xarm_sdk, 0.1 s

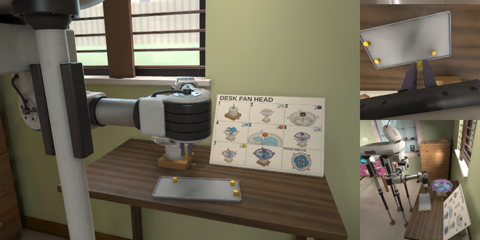R 556 -254 887, 0 0 -100, -21 98 0, 14. Base. Camera -284 -505 1234, 92 30 -26, 30 -95 -2
arm.set_servo_cartesian([555.9, -253.9, 887.0, 179.9, -0.3, -167.6])
arm.set_gripper_position(109)
base.move(0.0, 0.0, 0.0)

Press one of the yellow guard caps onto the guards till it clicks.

arm.set_servo_cartesian([602.6, -250.0, 938.9, 179.9, -0.2, -159.7])
arm.set_gripper_position(1)
base.move(-0.1, 0.0, 0.0)
